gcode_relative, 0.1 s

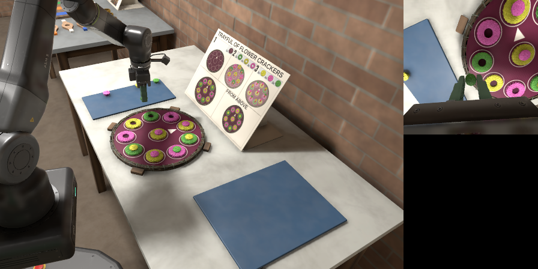R 417 415 89, 1 1 -100, -1 -100 -1, 24. Base. Camera 331 -606 739, 23 74 -63, 96 -26 4

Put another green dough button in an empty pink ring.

G91 G1 X-11.9 Y-19.0 Z-0.6 A0.0 B0.0 C0.0 S23.4
